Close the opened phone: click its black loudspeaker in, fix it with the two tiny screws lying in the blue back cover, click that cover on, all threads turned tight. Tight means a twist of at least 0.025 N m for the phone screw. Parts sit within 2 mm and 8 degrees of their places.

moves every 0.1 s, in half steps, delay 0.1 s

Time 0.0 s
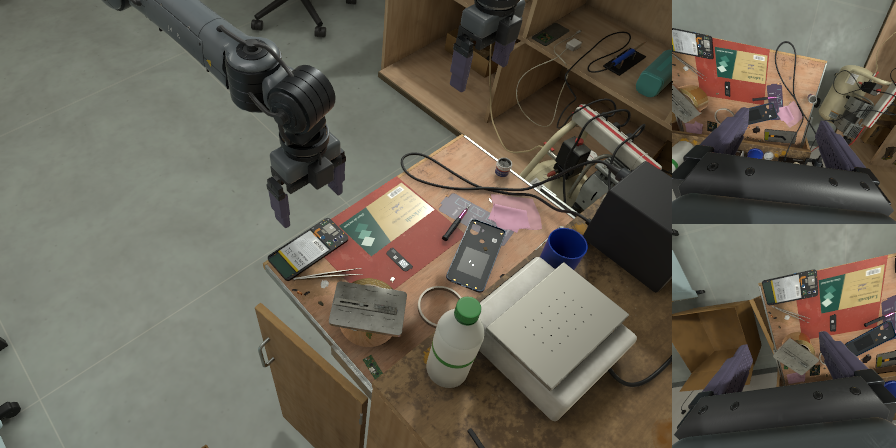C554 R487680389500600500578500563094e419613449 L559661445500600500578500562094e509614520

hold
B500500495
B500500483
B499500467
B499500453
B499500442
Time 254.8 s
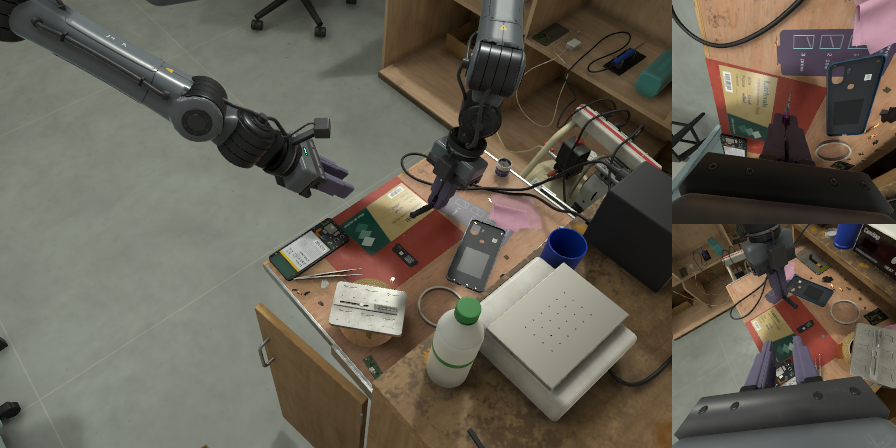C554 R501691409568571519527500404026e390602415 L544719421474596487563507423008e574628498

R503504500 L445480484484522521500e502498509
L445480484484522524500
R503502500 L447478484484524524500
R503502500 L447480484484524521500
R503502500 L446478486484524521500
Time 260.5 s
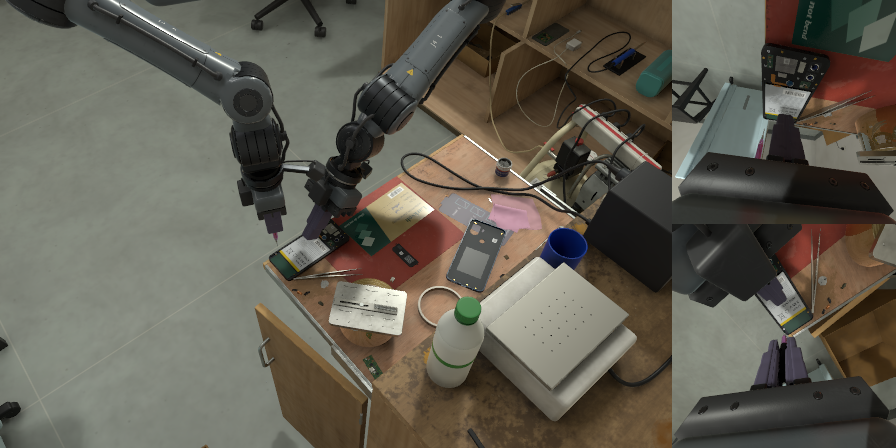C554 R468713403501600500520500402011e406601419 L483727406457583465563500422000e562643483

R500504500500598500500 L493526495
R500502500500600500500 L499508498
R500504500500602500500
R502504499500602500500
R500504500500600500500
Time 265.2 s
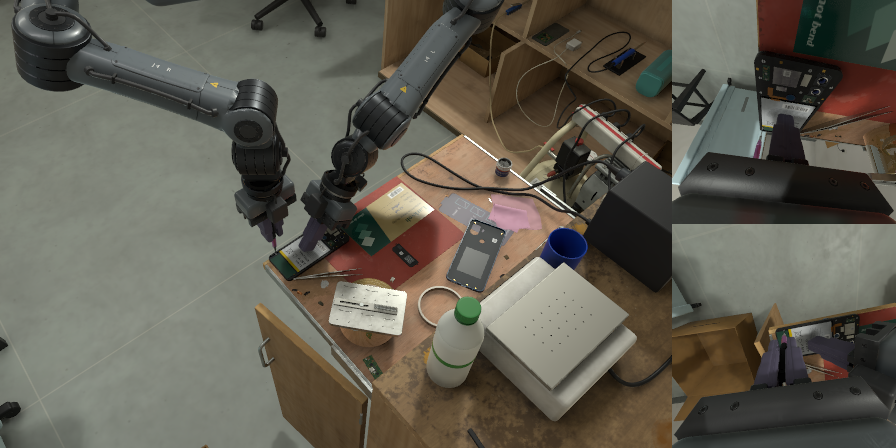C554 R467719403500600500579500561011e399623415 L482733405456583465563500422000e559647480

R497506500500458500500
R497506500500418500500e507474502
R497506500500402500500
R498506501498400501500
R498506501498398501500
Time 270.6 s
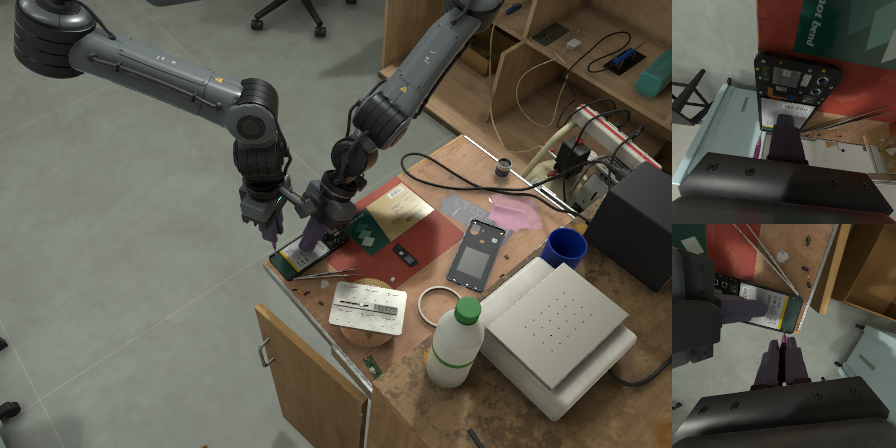C554 R467719403500600500457500410011e402618415 L482733404456583464563500422000e559648480

hold
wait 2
R498506501500462500500
R500506503500424500500
R500506503498412501500
R500506503498416501500
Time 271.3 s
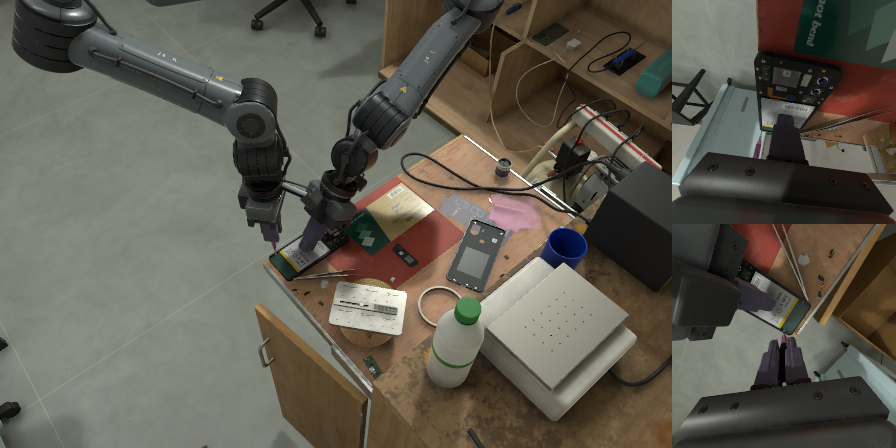C554 R467719403500600500493500400011e402616416 L482733404456583464563500422000e559648481

R500506503500446500500
hold
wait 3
R498506501
hold
hold
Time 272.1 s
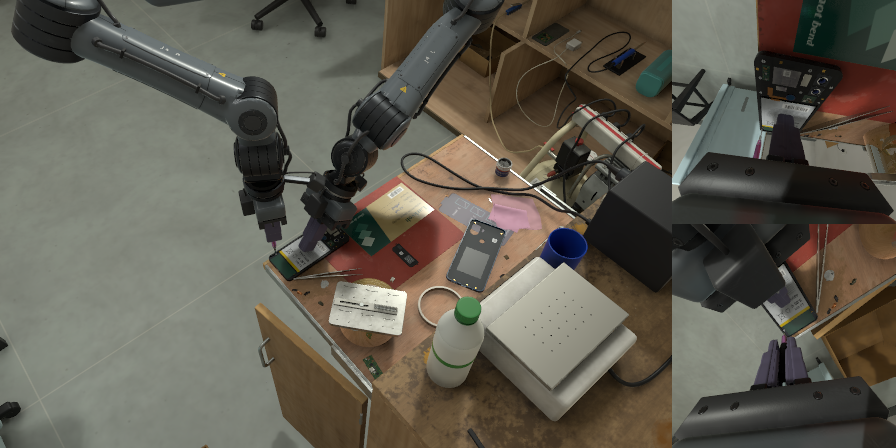C554 R467719403500600500525500403011e404613417 L482733404456583464563500422000e559648481

R500506503500456500500
R498506504500412500500
R498506504500398500500
R498506504500396500500
R497506503500396500500
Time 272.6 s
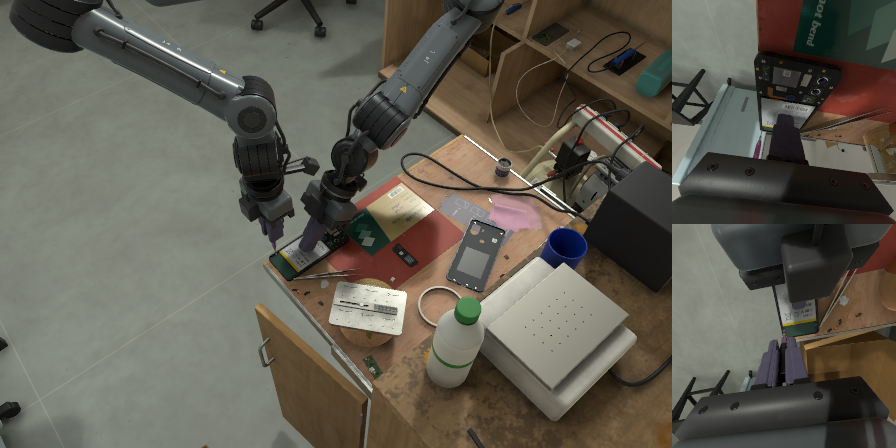C554 R467719403501600500570499429011e406608418 L482733404456583464563500422000e559648481

R497506503498404501500
R498506504498440501500
hold
R498506501501496502500
hold
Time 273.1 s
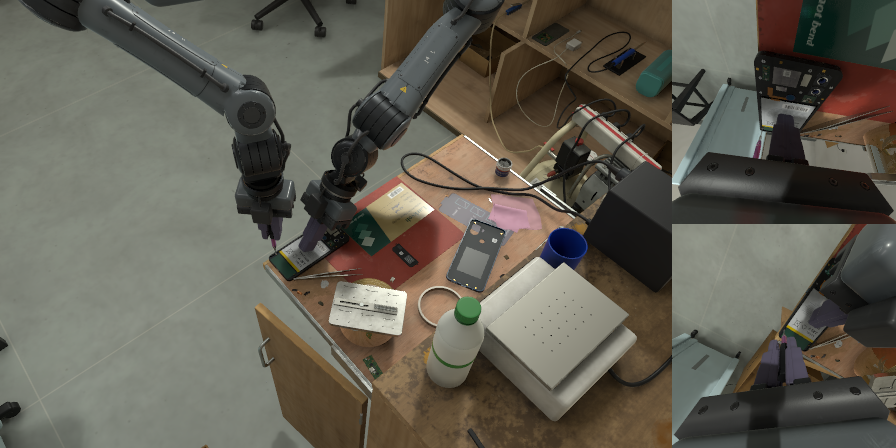C554 R467719403500600499599499488011e409603420 L482733404456583464563500422000e559648481

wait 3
R498504501
R498502501
R500498500
R500494500
R502486499
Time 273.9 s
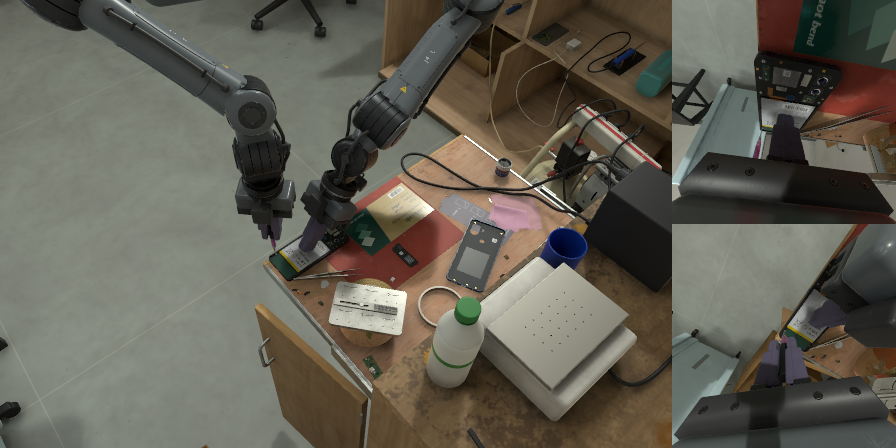C554 R467719403500600500599500488011e409603420 L482733404456583464563500422000e559648481

R500482500
R500488500
hold
hold
hold
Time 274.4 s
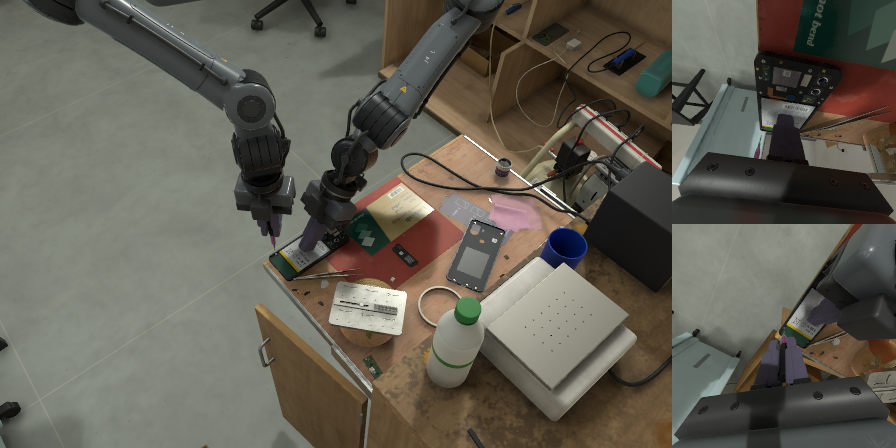C554 R467716403500600500599500488011e409601421 L482733404457583464563500422000e559648481

hold
hold
hold
hold
hold
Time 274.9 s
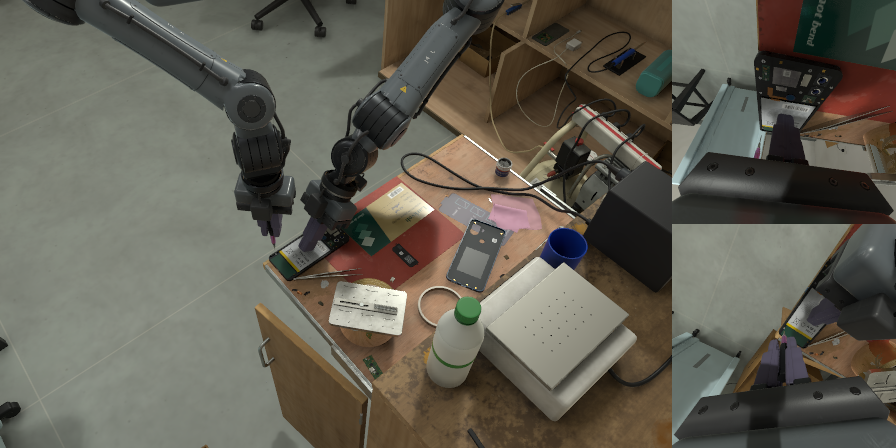C554 R467716403500600500599500488011e409601421 L482733404457583464563500422000e559648481

hold
hold
hold
hold
hold
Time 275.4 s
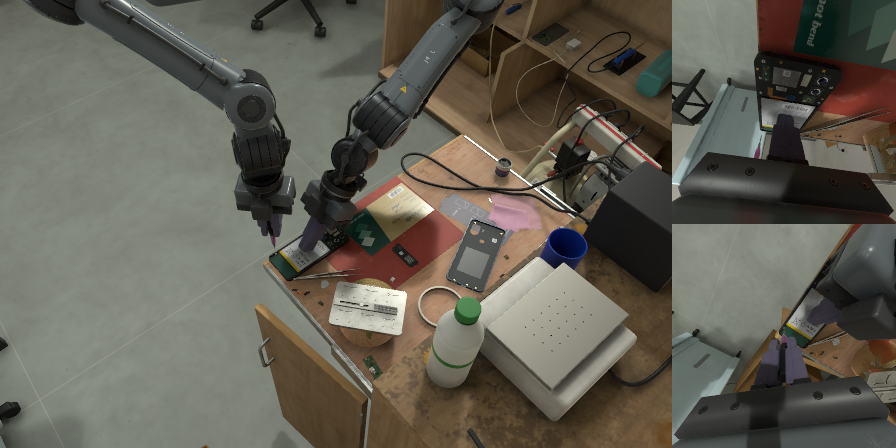C554 R467716403500600500599500488011e409601421 L482733405457583464563500422000e559648481

hold
hold
hold
hold
hold
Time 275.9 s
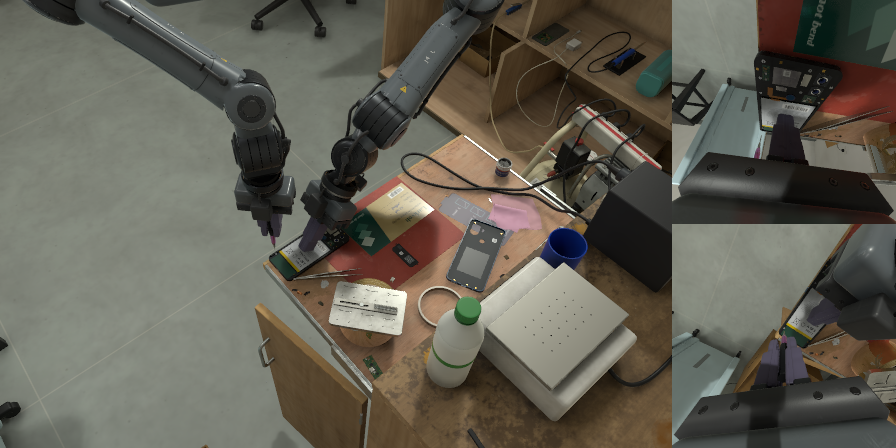C554 R467716403500600500599500488011e409601421 L482733405457583464563500422000e559648481

hold
hold
hold
hold
hold
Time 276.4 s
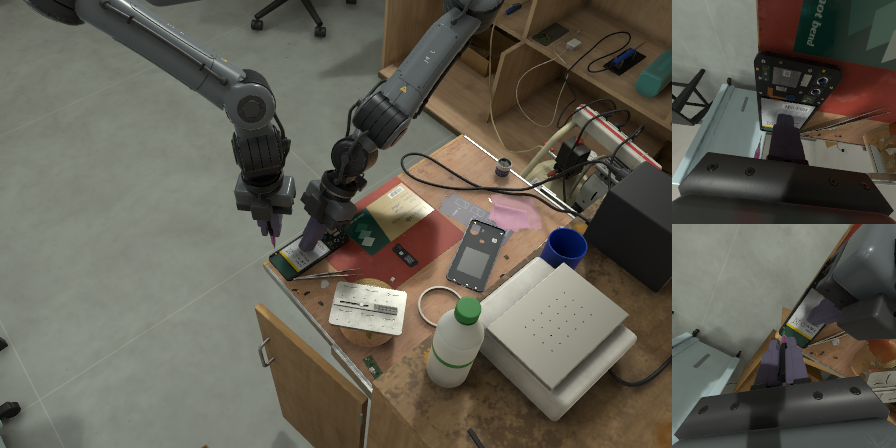C554 R467716403500600500599500488011e409601421 L482733405457583464563500422000e559648481

hold
hold
hold
hold
hold
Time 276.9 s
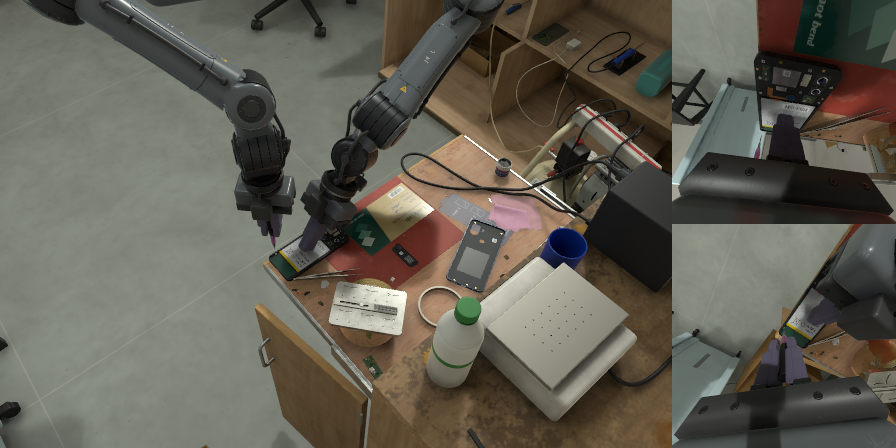C554 R467716403500600500599500488011e409601421 L482733405456583464563500422000e559648481

hold
hold
hold
hold
hold
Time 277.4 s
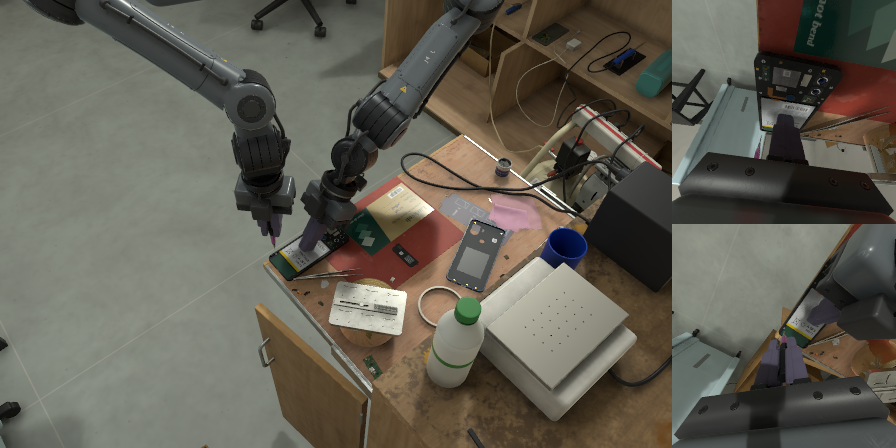C554 R467716403500600500599500488011e409601421 L482733405456583464563500422000e559648481

hold
hold
hold
hold
hold
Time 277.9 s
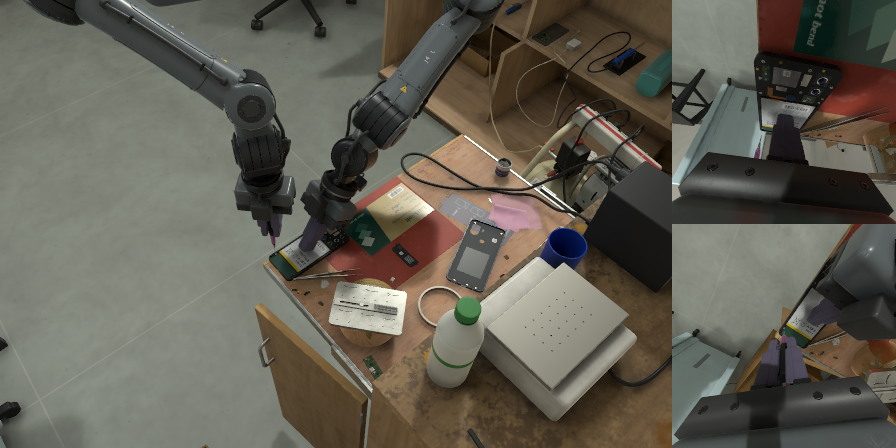C554 R467716403500600500599500488011e409601421 L482733405456583464563500422000e559648481

hold
hold
hold
hold
hold
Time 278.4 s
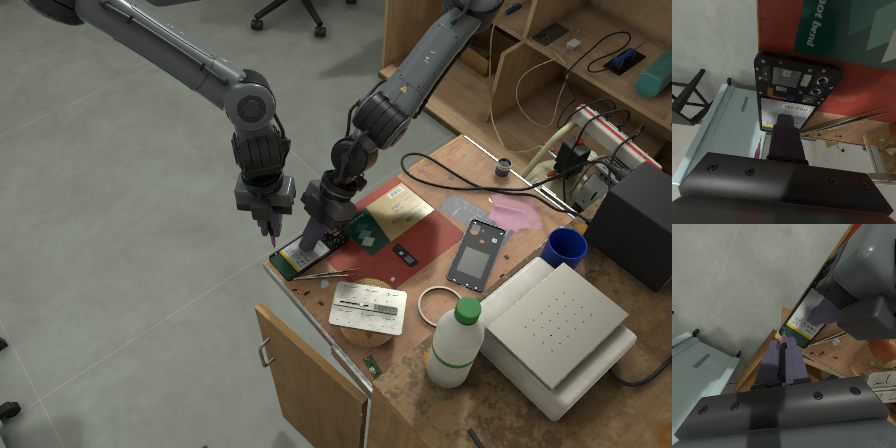C554 R467716403500600500599500488011e409601421 L482733405456583464563500422000e559648481

hold
hold
hold
hold
hold
